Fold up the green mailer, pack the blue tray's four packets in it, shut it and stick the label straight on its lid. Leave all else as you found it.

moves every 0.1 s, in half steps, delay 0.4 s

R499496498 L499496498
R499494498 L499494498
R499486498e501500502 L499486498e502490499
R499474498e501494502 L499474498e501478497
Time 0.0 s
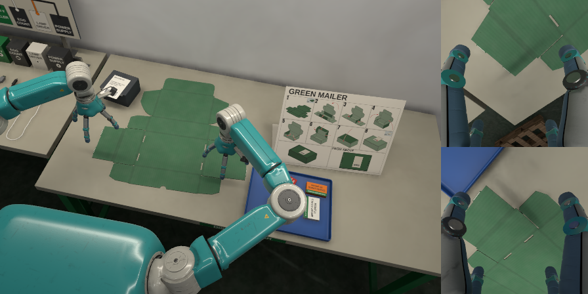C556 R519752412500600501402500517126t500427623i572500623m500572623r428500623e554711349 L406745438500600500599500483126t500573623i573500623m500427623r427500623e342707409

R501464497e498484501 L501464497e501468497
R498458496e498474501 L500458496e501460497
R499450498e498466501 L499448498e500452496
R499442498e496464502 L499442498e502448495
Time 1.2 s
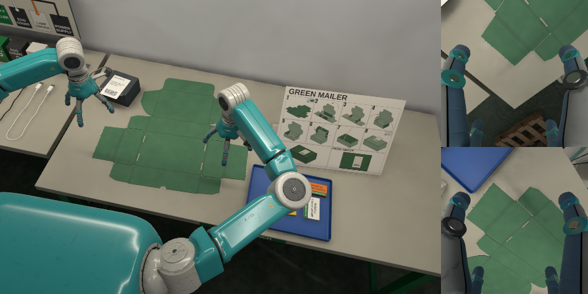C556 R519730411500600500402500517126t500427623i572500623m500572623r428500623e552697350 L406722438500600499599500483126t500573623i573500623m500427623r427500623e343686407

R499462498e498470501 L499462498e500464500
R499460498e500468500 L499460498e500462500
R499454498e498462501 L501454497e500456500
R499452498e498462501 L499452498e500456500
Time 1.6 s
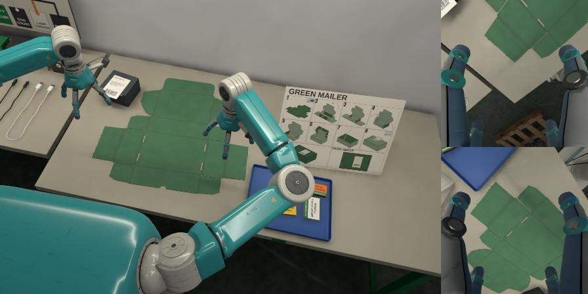C556 R519719411500600501402500517126t500427623i572500623m500572623r428500623e552687350 L405712438500600499599500483126t500573623i573500623m500427623r427500623e343674406

R501454497e498464501 L499454498e500456500
R499454498e498464501 L499452498e500456500
R499454498e498464501 L501454497e500456500
R499458498e500466500 L501460497e500458500
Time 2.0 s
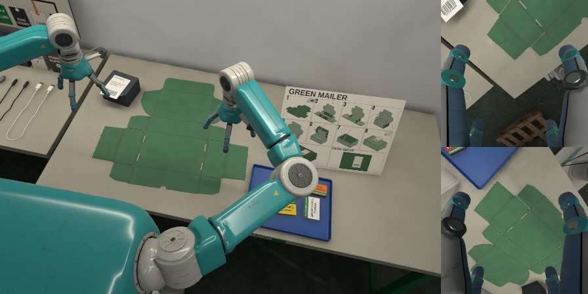C556 R519712411500600501402500517126t500427623i572500623m500572623r428500623e552681351 L406704438500600499599500483126t500573623i573500623m500427623r427500623e343668406

R501468497e500472500 L499468498e498466501
R499478498e498486501 L499478498e497476499
Re499500503 Le500492500
hold
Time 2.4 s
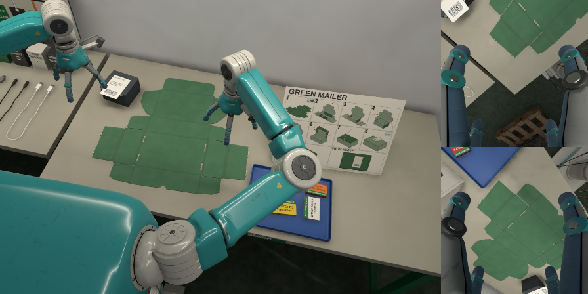C556 R519702412500600501402500517126t500427623i572500623m500572623r428500623e551673351 L406694438500600499599500483126t500573623i573500623m500427623r427500623e344658406

hold
hold
hold
B497500493
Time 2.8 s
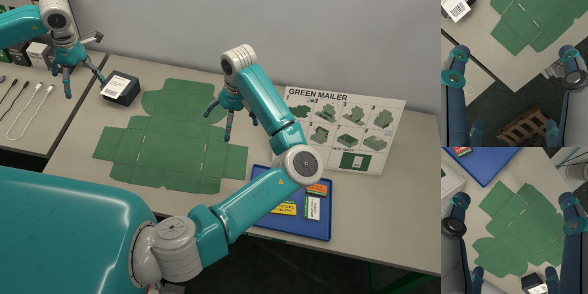C556 R519699412500600501402500517126t500427623i572500623m500572623r428500623e551670351 L406691438500600499599500483126t500573623i573500623m500427623r427500623e343653406

B490500481
R501494493 L501494493 B483500465
B477500452
R500494491 B472499440
R501498497 L500498500 B468498428
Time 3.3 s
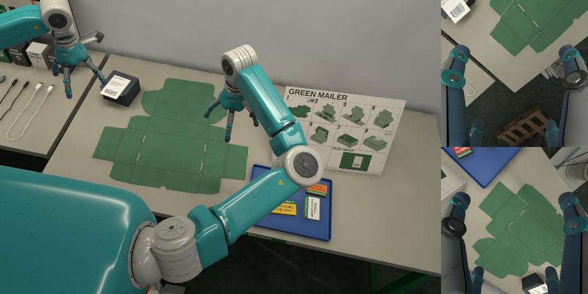C556 R519699410500600500402500519126t500427623i572500623m500572623r428500623e551670350 L407691438500600499598500482126t500573623i573500623m500427623r427500623e344653406

B466497417
R502498499 L502498499 B465496409
B466495406
B468493410
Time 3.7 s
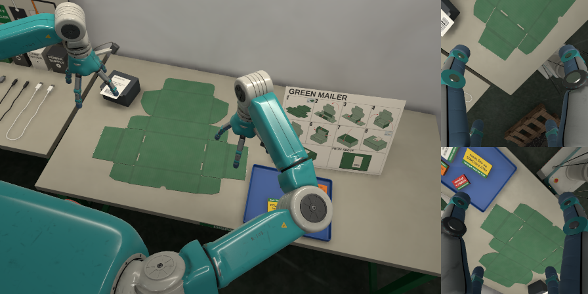C556 R527699386500600501405500530126t500427623i572500623m500572623r428500623e551670326 L418691427500600500595500470126t500573623i573500623m500427623r427500623e351653404

L501498502 B473491416
B479489427
L500500503 B486487439
B494486454
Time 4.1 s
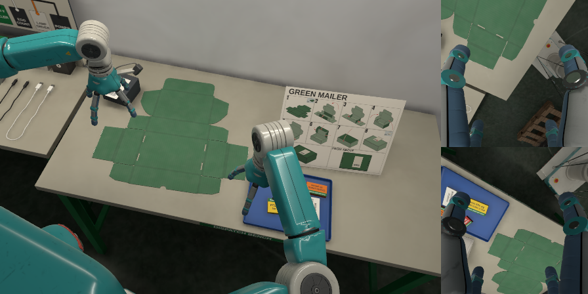C556 R534699350501600501412500547126t500427623i572500623m500572623r428500623e547670288 L435691411500600500588500453126t500573623i573500623m500427623r427500623e365653401

R500498503 L499498502 B505485469
B517484484
R504500505 L502500504 B529484501
B540485510
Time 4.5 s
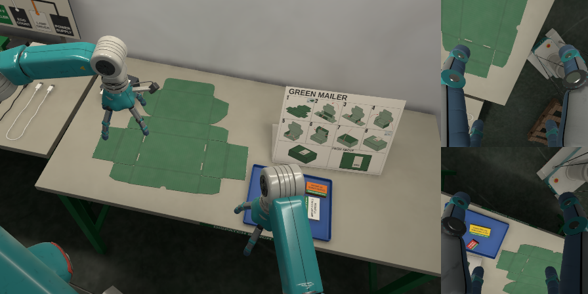C556 R536699326501600501419500558126t500427623i572500623m500572623r428500623e540670261 L446691400500600500581500442126t500573623i573500623m500427623r427500623e375653398

R499498509 B549486508
B557486505
B564486504
B567487503
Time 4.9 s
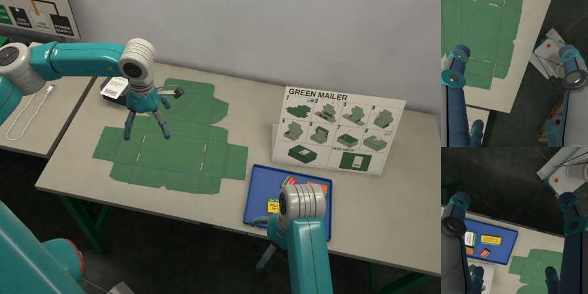C556 R547699322501600501425500566126t500427623i572500623m500572623r428500623e544670254 L463691404500600500576500435126t500573623i573500623m500427623r427500623e394653408

B568487503
B567487503
B562488505
B555488508
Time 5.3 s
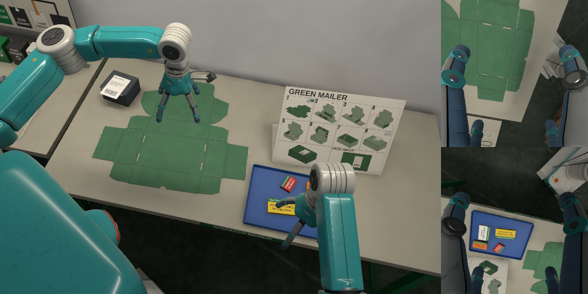C556 R563699333501600500428500569126t500427623i572500623m500572623r428500623e554670263 L483691417500600500573500431126t500573623i573500623m500427623r427500623e410653423

B547488511
B537488513
B525488516
B513487521
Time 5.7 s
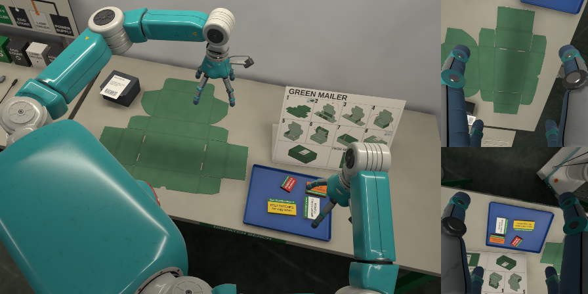C556 R585699346500600500432500573126t500427623i572500623m500572623r428500623e574670278 L510691435499600499569500427126t500573623i573500623m500427623r427500623e440653447

B505487528
B502489526
B502490529
R502500501 B502491539
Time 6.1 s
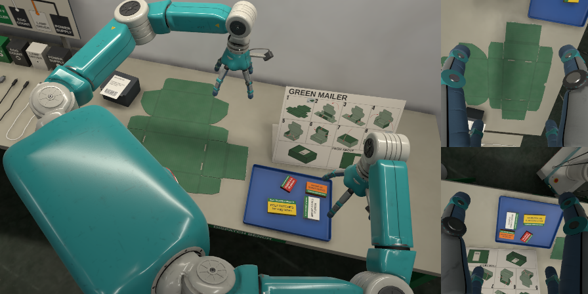C556 R593699351500600500433500574126t500427623i572500623m500572623r428500623e580670282 L519691441499600499568500426126t500573623i573500623m500427623r427500623e450653453

L499498502 B502492550
L495498504 B502493558
B502496564
R500498500 B503498569
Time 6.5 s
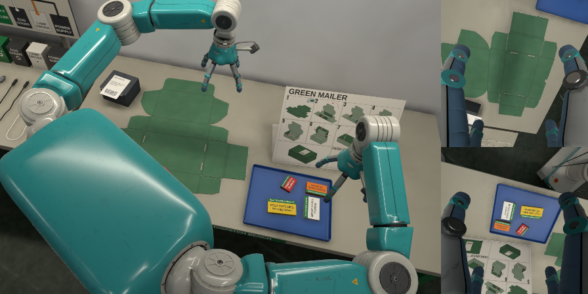C556 R590699366500600500425500566126t500427623i572500623m500572623r428500623e586670298 L507691447500600500575500434126t500573623i573500623m500427623r427500623e437653452

B503500574
B503502578
R498498501 B503504577
B502507572
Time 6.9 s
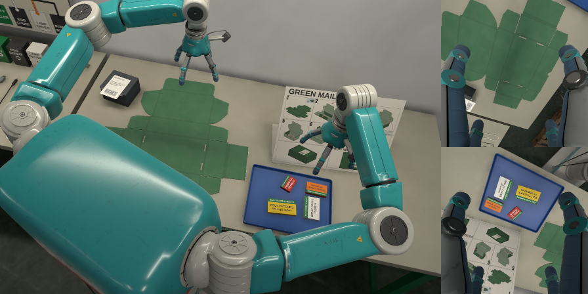C556 R583699387501600501415500553126t500427623i572500623m500572623r428500623e590670316 L488691453500600500585500447126t500573623i573500623m500427623r427500623e421653448

L500498500 B502510566
B502513560
L498498501 B502515550
B501517538
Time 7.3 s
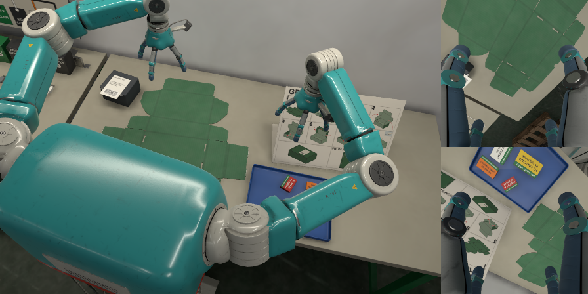C556 R567699418500600500405500530126t500427623i572500623m500572623r428500623e591670354 L458691459500600499596500471126t500573623i573500623m500427623r427500623e392653435

B500519528
B500520519
hold
R500496494 L501496497
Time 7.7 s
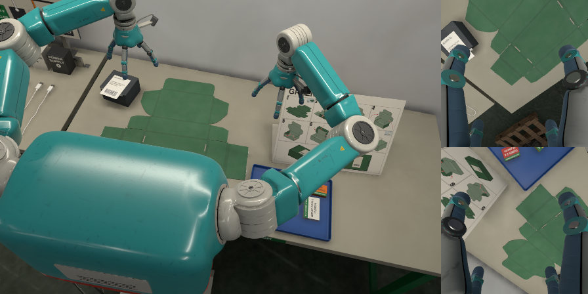C556 R554699435500600500401500515126t500427623i572500623m500572623r428500623e588670374 L440691459500600499599500485126t500573623i573500623m500427623r427500623e380653426

hold
hold
L499498498
hold
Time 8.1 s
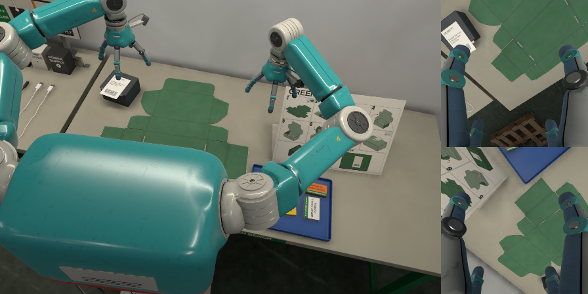C556 R550699439500600501401500511126t500427623i572500623m500572623r428500623e587670381 L436691458500600499599500489126t500573623i573500623m500427623r427500623e376653422

hold
hold
hold
hold
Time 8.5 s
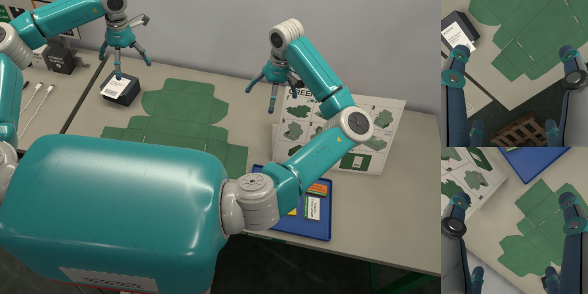C556 R550699439500600501401500511126t500427623i572500623m500572623r428500623e587670381 L435691458500600499599500490126t500573623i573500623m500427623r427500623e376653421

B500500500 E501502
E512518
E530546
R502496495 E547571
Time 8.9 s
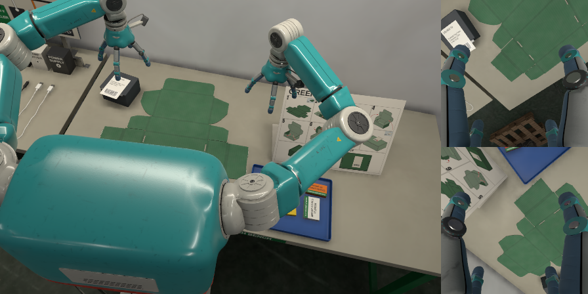C556 R550699439500600501401500511126t500427623i572500623m500572623r428500623e587670381 L435691458500600499599500490126t500573623i573500623m500427623r427500623e376653421

L504498501 E553581
R501498498 E544567
hold
hold
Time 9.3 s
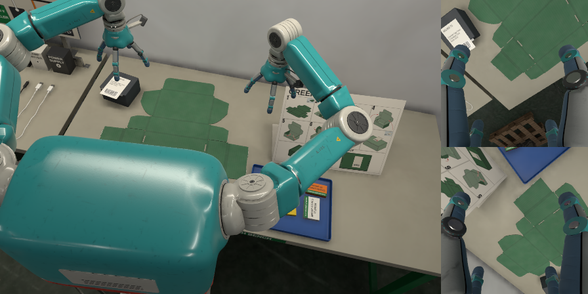C556 R550699439500600501401500510126t500427623i572500623m500572623r428500623e586670381 L435691457500600500600500490126t500573623i573500623m500427623r427500623e375653421

hold
hold
R498498500 L498498498
hold
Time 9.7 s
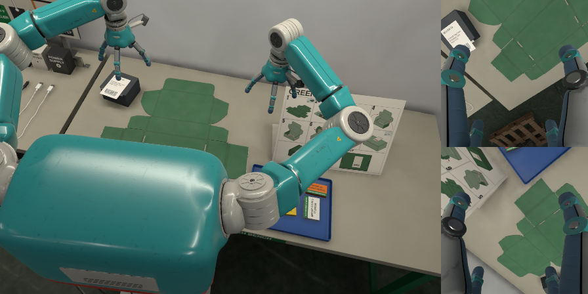C556 R550699439500600501401500510126t500427623i572500623m500572623r428500623e587670381 L436691458500600499599500490126t500573623i573500623m500427623r427500623e376653421

R498496498 L498496496
L498498498
L500508502500500496500
L505526510499500492500
